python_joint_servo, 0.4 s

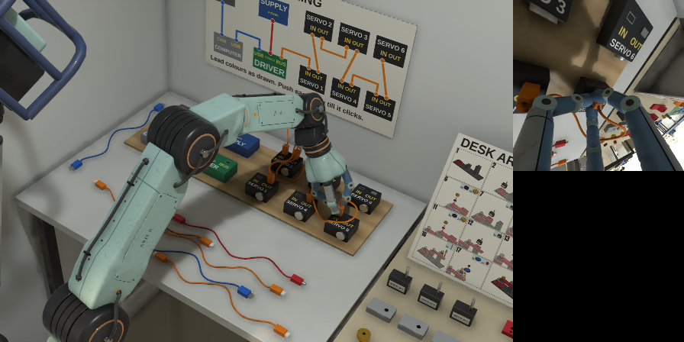R joints 10 23 75 -29 64 95, 565 -217 64, 3 -48 -87, -6 -87 48, 13, tips 0 -18 139, 10 -8 143, -11 -6 142. Torso joints 56. Base. Camera -564 -673 1152, 66 40 -64, 56 -83 5
arm.servo_j([0.180, 0.401, 1.311, -0.504, 1.125, 1.659])
arm.gripper.move(0.013)
arm.move_thumb(0.000, -0.018, 0.139)
arm.move_index(0.010, -0.008, 0.143)
arm.move_middle(-0.011, -0.006, 0.142)
torso.move(0.056)
base.move(0.000, 0.000, 0.000)

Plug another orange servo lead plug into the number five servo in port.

arm.servo_j([0.217, 0.415, 1.284, -0.394, 1.126, 1.576])
arm.gripper.move(0.033)
arm.move_thumb(0.000, -0.023, 0.144)
arm.move_index(-0.024, -0.011, 0.119)
arm.move_middle(0.023, -0.011, 0.118)
